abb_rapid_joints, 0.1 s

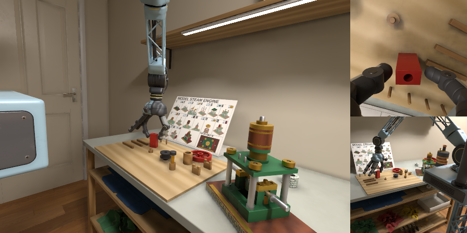R joints -9 48 21 99 -23 37 -67, 686 291 874, -1 3 -100, -32 95 3, 49, tips 0 -37 176, 30 122 159, 0 35 178, -30 125 157. Torso joints 546. Camera 132 -349 1096, 73 66 -15, 68 -74 5
MoveAbsJ [-8.8,48.0,21.2,99.0,-23.0,37.1,-66.9], vmax, fine, tool0;
g_MoveTo 48.6;
Set_thumb [0.0,-36.9,175.6];
Set_index [30.3,122.5,159.0];
Set_middle [0.0,35.0,177.8];
Set_ring [-30.3,124.6,156.8];
Set_torso [546.2];

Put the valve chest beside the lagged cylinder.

g_MoveTo 40.9;
Set_thumb [0.0,-33.3,175.6];
Set_index [30.3,125.0,157.0];
Set_middle [0.0,31.4,177.8];
Set_ring [-30.3,124.3,156.4];
